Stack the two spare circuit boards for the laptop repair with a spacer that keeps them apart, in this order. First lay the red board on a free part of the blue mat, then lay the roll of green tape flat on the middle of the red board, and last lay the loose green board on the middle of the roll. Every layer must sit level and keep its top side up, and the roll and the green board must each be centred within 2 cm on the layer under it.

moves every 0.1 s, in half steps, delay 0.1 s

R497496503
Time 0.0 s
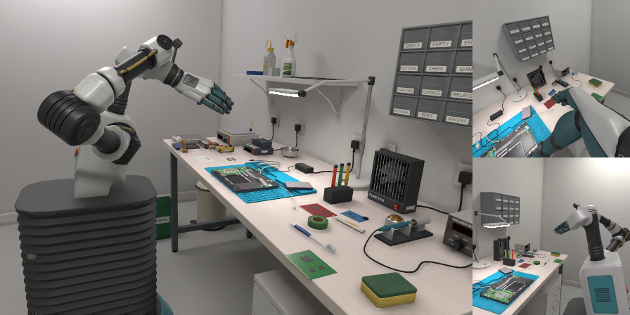C515 R484529515539565565587498450096t515488623i521606624m504606625r487607622l472604602e410531432

Rm500498500
Ri498500500m500481499r500489501l500498501
Ri496500500m500456485r500458494l502476507
Ri495500500m502445462r502437467l506446496
Rm502460457r503451448l507440468
Ri498500500m502484470l505463455
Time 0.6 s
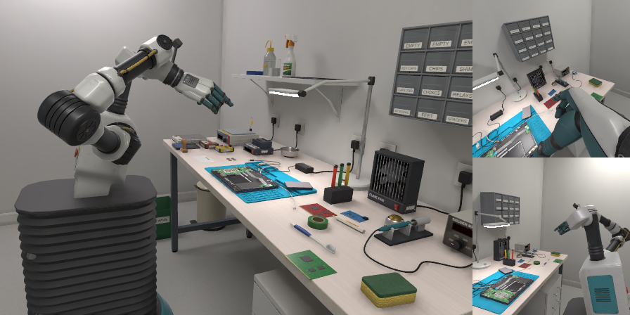C515 R483529515539565565587498450073t515488623i516604624m505547590r489542590l477549597e410531432

Rl501490466
Rm500499494l500500486
Rm500500495r500500495l500501494
R497490503
R493476501e503488494
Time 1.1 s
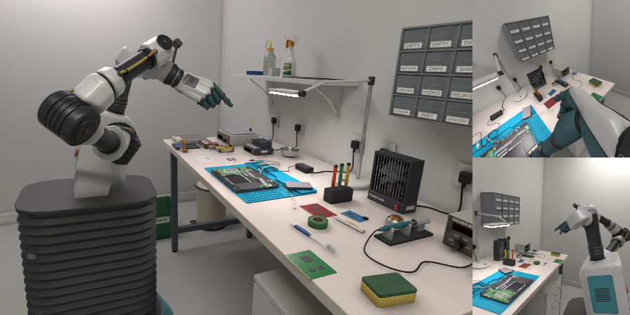C515 R484529515539565565587498450072t515488623i515606624m506544574r490540567l478539560e410531432

R492458500500500497500e502468490
R492442500e496448490
R494440503e489436497
R498442504e490436498
R498452504e500448494
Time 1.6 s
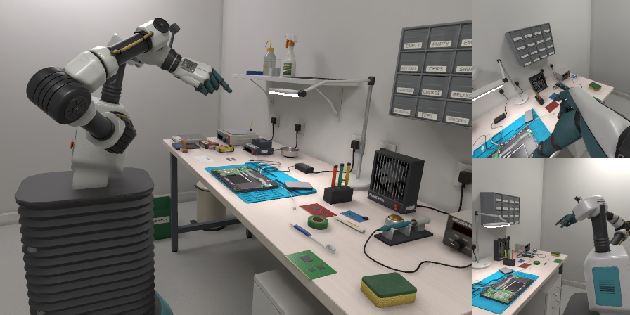C515 R482515515539565565587497450072t515488623i515606624m506544574r490540566l479539560e405515432

R501454504e502450493
R501456504e503450494
R501456504e500446497
R501462504e504452496
R503472506499500501500e514464492
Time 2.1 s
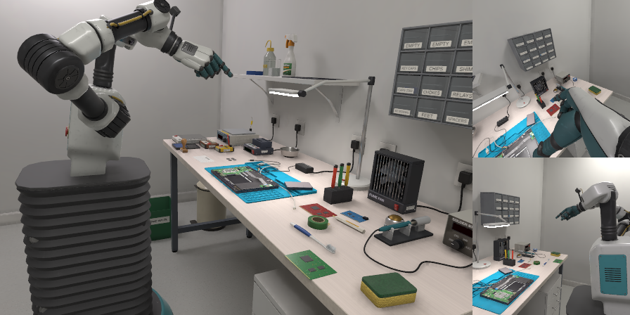C515 R483505515539565565587497450072t515488623i515606624m506544574r490540566l479539560e404500432

R503488506
R503498506
hold
hold
hold
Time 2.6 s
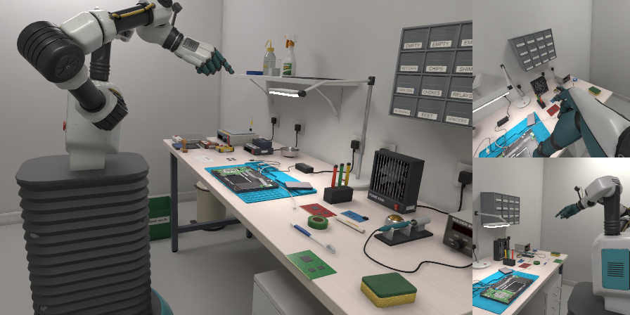C515 R483504515539565565587498451072t515488623i515606624m506544574r490540566l479539560e405497432

hold
R497496503501500501500
R498498504
R498500507501500504500
R497502511504500507500
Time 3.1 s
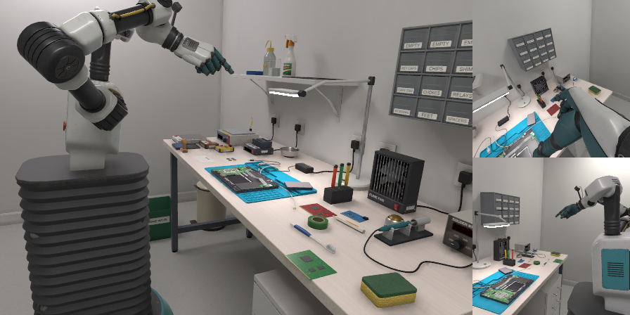C515 R483504515538565566587499451072t515488623i515606624m506544574r490540566l479539560e405497432

R494502514507500510500
R492506518509498513500
R491508519511498517500
R491510522512500522500
R488510525513500523500
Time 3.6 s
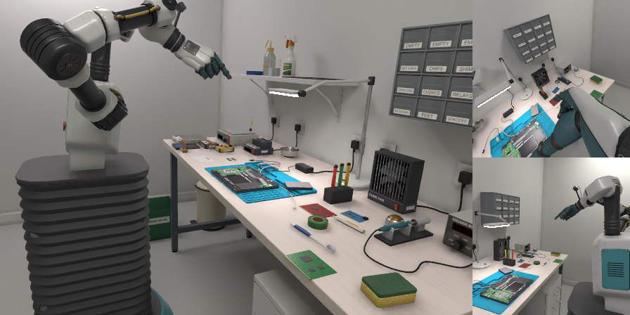C515 R481507519529564571586515452072t515488623i515606624m506544574r490540566l479539560e406495433

R485510528516500526500
R483508529517500530500
R485508531520500533500
R485506533521502535500
R485506536521504538500
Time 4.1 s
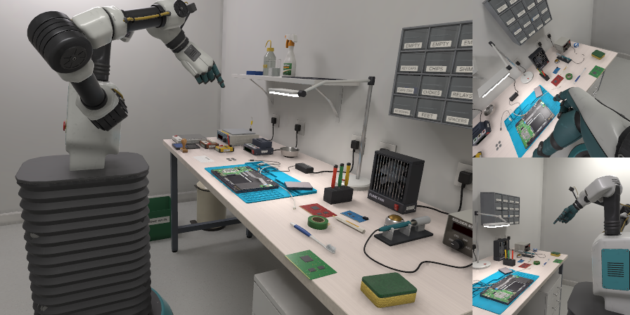C515 R477510527513557581577546456072t515488623i515606624m506544574r490540566l479539560e409492435

R483502538523504539500
R484498539527506543500
R487494539527508546500
R490490539526508549500
R494486541528510551500
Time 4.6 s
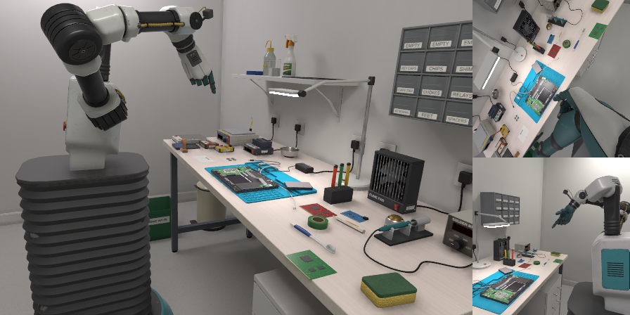C515 R473509537499540592550580466072t515488623i515606624m506544574r490540566l479539560e414486439

R499482540529512552500
R504480540529516555500
R511476539529518555500
R518474537529518558500
R526474536529520560500
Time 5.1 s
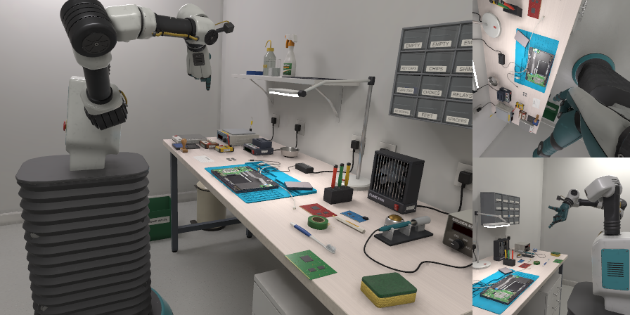C515 R475503547500514599501599486072t515488623i515606624m506544574r490540566l479539560e421482445

R535474535529522560500
R544474533529524560500
R553476527529526560500
R561480525529528563500
R569484521527528565500
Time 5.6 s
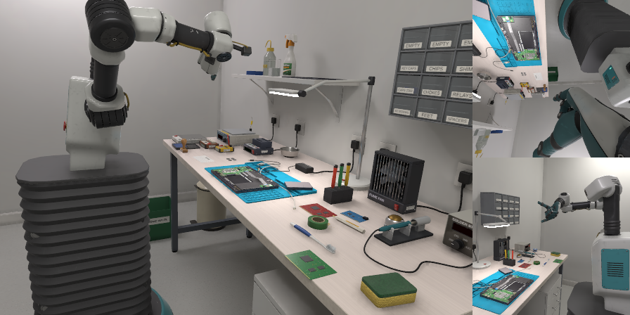C515 R489497554520494598448584516072t515488623i515606624m506544574r490540566l479539560e431480451

R576490517527528565500
R583496513527530565500
R589504508526532563500
R592512502526534563500
R593522498525534562500
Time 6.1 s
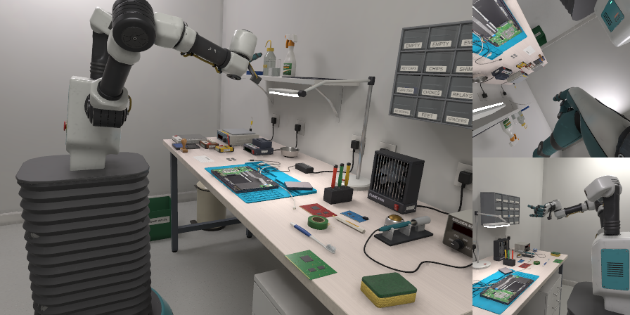C515 R513498556550493586421536549072t515488623i515606624m506544574r490540566l479539560e441479459

R594530492525532562500
R595538488525534559500
R591546484523534557500
R587554479523534557500
R582560476523534555500
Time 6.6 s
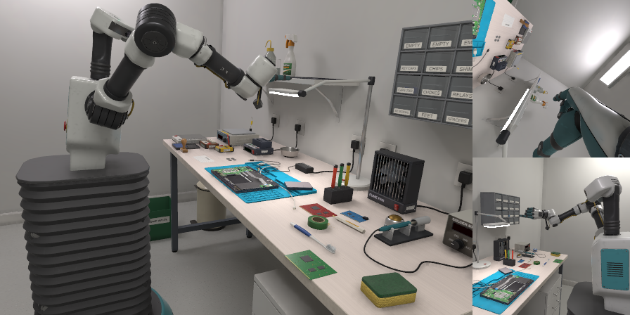C515 R538510552572510568434482573072t515488623i515606624m506544574r490540566l479539560e452482467

R580568472522536553500
R573572470522534550500
R565574467522534548500
R558576465521534546500
R551578464520534545500
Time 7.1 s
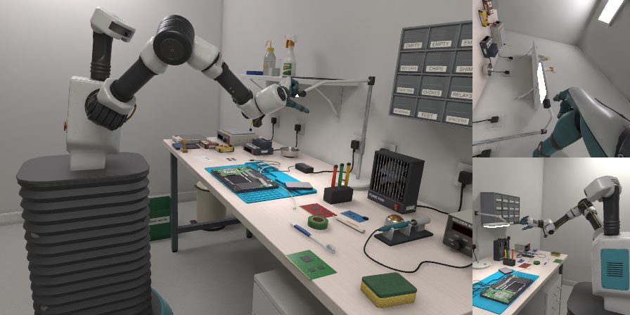C515 R558531542580533550474445579072t515488623i515606624m506544574r490540566l479539560e461487474

R547582462520532542500
R538580462518532537500
R533580462517532536500
R525576463517530533500
R518574464517528530500
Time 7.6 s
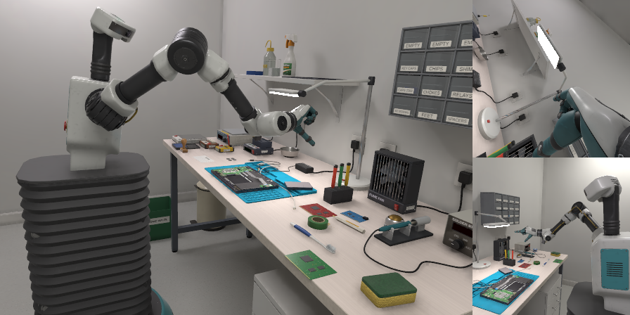C515 R568554532576554535517430569072t515488623i515606624m506544574r490540566l479539560e469493481

R514570465516528529500
R510566466513526526500
R507562469512526524500
R504558469512524522500
R501552472511522517500
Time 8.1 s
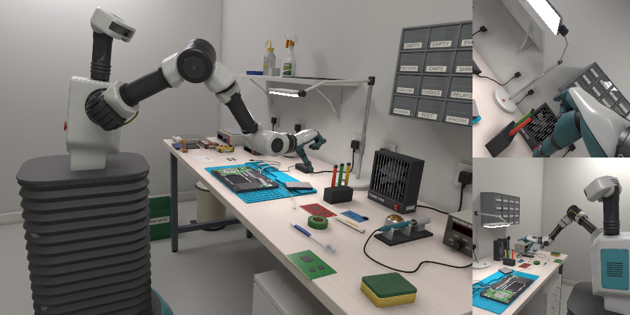C515 R571572522569567527548429552072t515488623i515606624m506544574r490540566l479539560e473498486

R498548474509520516500
R497542479508518514500
R496534481507514513500
R495530483507512510500
R496522487505510509500
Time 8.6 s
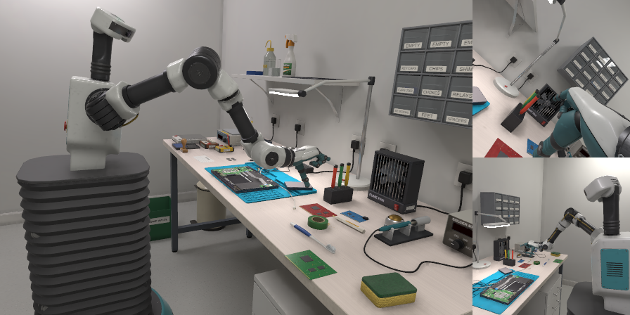C515 R571584516564573523563433539072t515488623i515606624m506544574r490540566l479539560e476502488

R495518491503508506500
R495510494501506504500
hold
R497498500501502501500
hold
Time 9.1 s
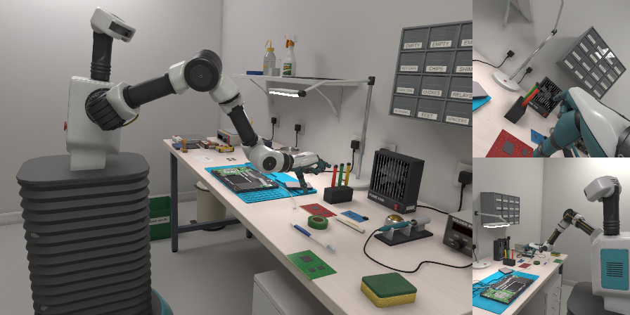C515 R571587515562575521567434534072t515488623i515606624m506544574r490540566l479539560e477503489

hold
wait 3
R494492503
hold
R496492501
hold
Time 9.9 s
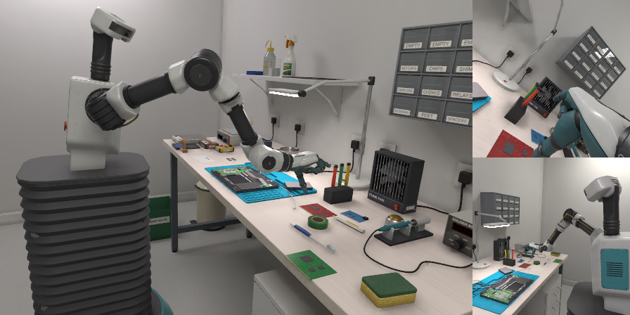C515 R570587515562575521567435534072t515488623i515606624m506544574r490540566l479539560e477503489

hold
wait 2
R498488504503498506500
R500478506505494514500
R501468504508492520500
R500466500508494526500
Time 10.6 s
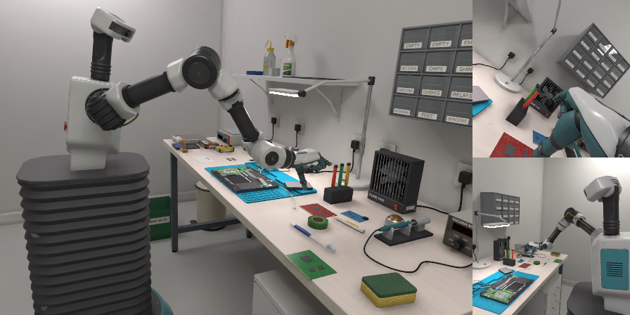C515 R571584516555579526572439534072t515488623i515606624m506544574r490540566l479539560e475500486

R499466496506496524500
R497470494502498517500
R496482496501500510500
hold
hold
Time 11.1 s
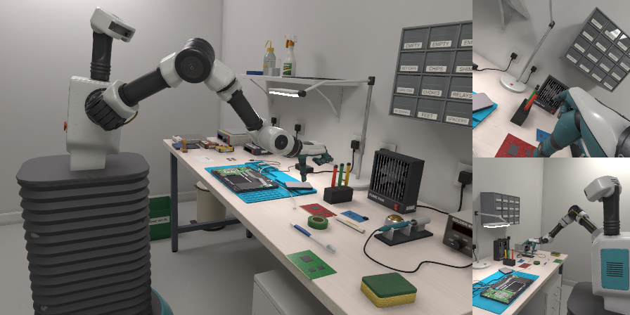C515 R570579515543586529579449534072t515488623i515606624m506544574r490540566l479539560e472497482

R499496501
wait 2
R496494501
R496492496
R495490488
R495488480499500501500
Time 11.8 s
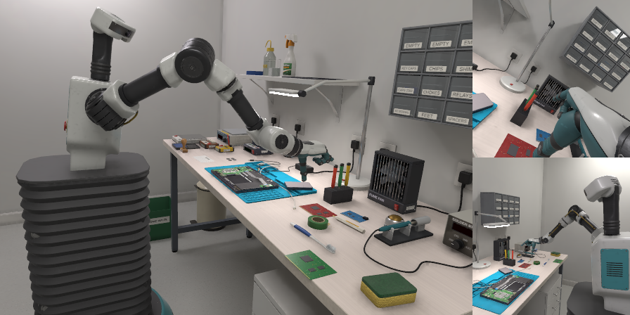C515 R570579514543585529579449534072t515488623i515606624m506544574r490540566l479539560e471497481

R495486474
R495482469
R493480463500498503500
R490480457
R489482450500500503500
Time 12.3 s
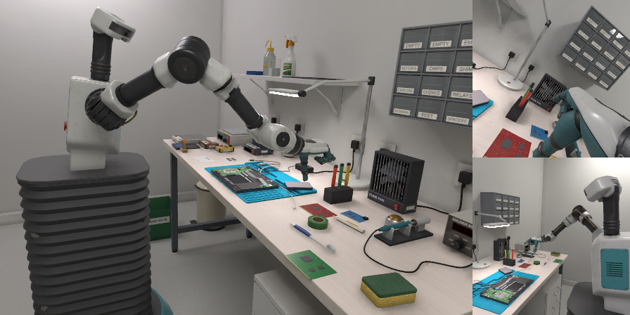C515 R570575506541586529580450535072t515488623i515606624m506544574r490540566l479539560e467498471

R486482447497500503500
R484484444497500503500
R481488444497500503500
R479492443498500504500
R478496444
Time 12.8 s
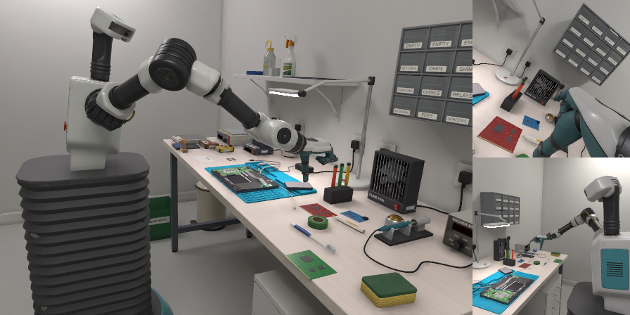C515 R567573492539588527581453536072t515488623i515606624m506544574r490540566l479539560e459503454

R475500444497502503500
R475506450497502503500
R475510455497502503500e460566439
R476518459497502503500e460582442
R476522465e464592452
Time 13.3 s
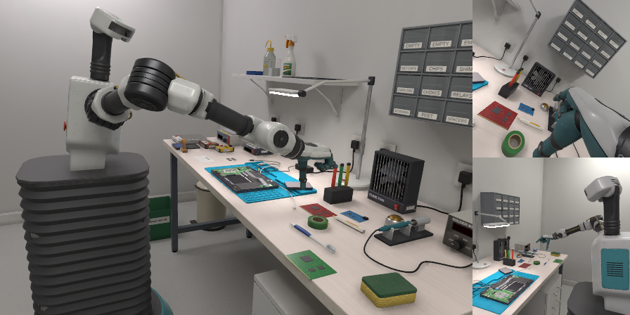C515 R562575477537590525583456536072t515488623i515606624m506544574r490540566l479539560e449519438

R478526474499504501500e469594463
R482526484496504501500e474598475
R485528492496504501500e482602487
R490530501497504500500e487600498
R496528507497506500500e494600508
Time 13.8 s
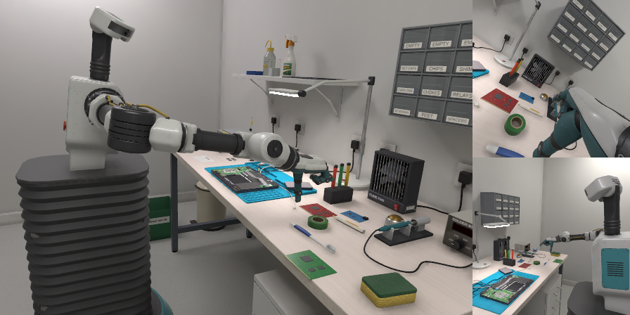C515 R559583472536591522584458534072t515488623i515606624m506544574r490540566l479539560e443544433

R498526515497506500500
R502522523497506500500
R505516531497506500500
R507512537499508501500
R507508540500508500500
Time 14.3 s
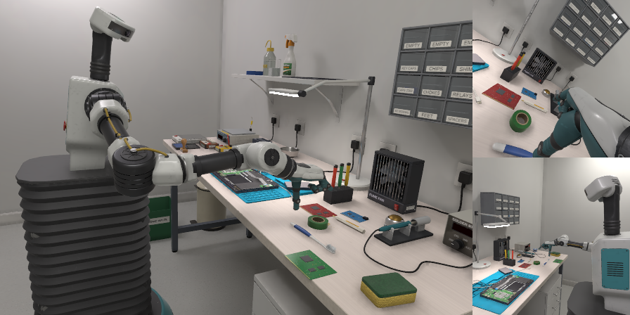C515 R560589477537591518586460530072t515488623i515606624m506544574r490540566l479539560e445568441

R508504541500508500500
R508498544499508499500
R508494547500508500500
R508490547500508500500
R507488546500506500500
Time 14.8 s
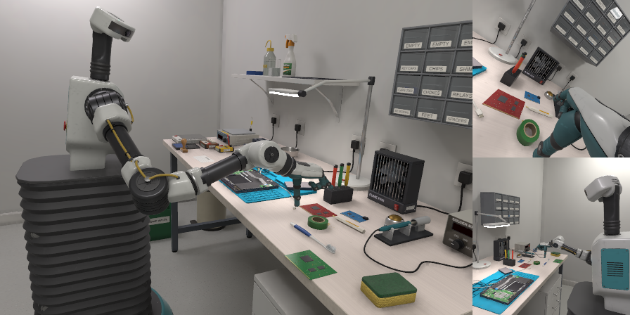C515 R563591488537591516589460524072t515488623i515606624m506544574r490540566l479539560e450583455

R504486543501506499500
R503484538501506499500
R502484534500506500500
R500486530501504501500
R501486524501504501500
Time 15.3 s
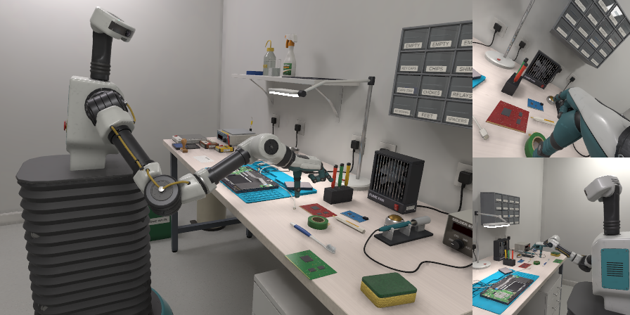C515 R564588497538591514590460519072t515488623i515606624m506544574r490540566l479539560e455589468

R501488518
R499492514500502500500
R497492508
hold
hold
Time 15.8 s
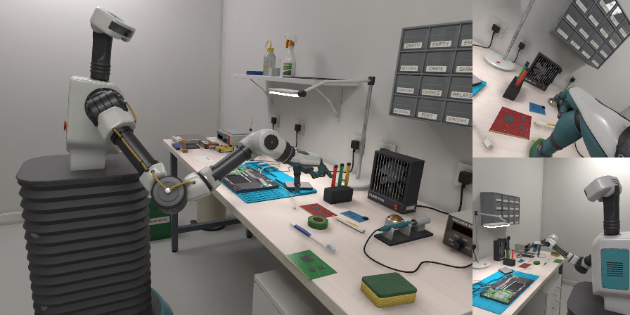C515 R565586501538591514590460517072t515488623i515606624m506544574r490540566l479539560e456590472

hold
R505506509497496506500t500508502i500493502
R515516519492492512500t500512501i500489501
R526526531489488521500t500512501i500487501
R533532538486484526500t500510498i500488495
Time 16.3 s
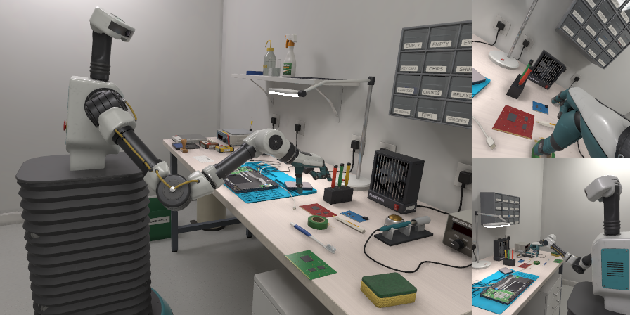C515 R568590504529595512592469523055t515499625i515594625m506544574r490540566l479539560e461589480

R535538544485480531500t500509493i500491492
R538540547483480532500t500506494i500495492
R532542544483482529500t500503494
R526542536485484525500t500502498i500499500
R513538523491490517500t499501498i499500499
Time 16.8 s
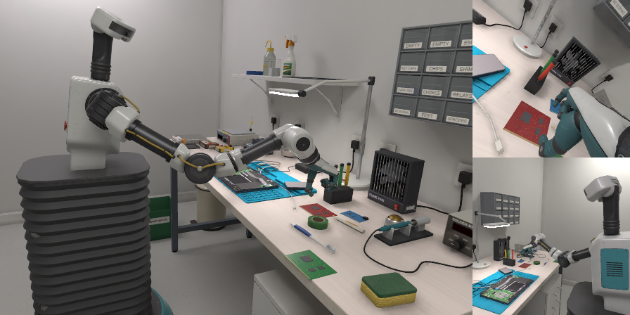C515 R576602514502600501591498541040t516509617i515584617m506544574r490540566l479539560e476573503

R504528510t498501498
R499516501499500501500t500500498i500500499
hold
R497496500
hold
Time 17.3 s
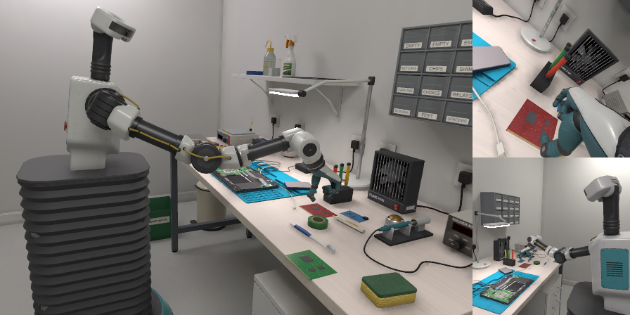C515 R577606515498600500591502542039t515510615i515584616m506544574r490540566l479539560e478570506

hold
R491506503t500497505i500504507
R486518505t500496507
R484526506i500503505
R487522507
R488518505t500499501
